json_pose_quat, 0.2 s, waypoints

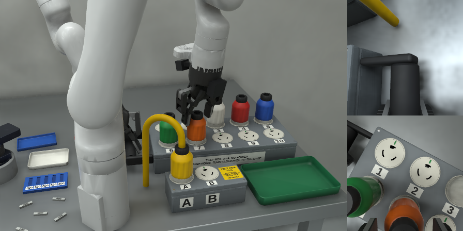R 350 -363 136, 5 17 -98, 96 -28 0, 64. L 249 -221 36, 8 -49 -87, -65 63 -42, 29. Camera -339 -800 557, 71 53 -46, 60 -80 0
{"right": {"position": [0.350, -0.363, 0.136], "rotation": [0.053, -0.796, -0.599, -0.072], "gripper": 0.064}, "left": {"position": [0.249, -0.221, 0.036], "rotation": [0.051, 0.343, -0.903, 0.255], "gripper": 0.029}}

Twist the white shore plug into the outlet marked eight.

{"right": {"position": [0.367, -0.362, 0.166], "rotation": [0.054, -0.793, -0.603, -0.071]}, "left": {"position": [0.248, -0.218, 0.029], "rotation": [0.051, 0.345, -0.904, 0.248], "gripper": 0.000}}
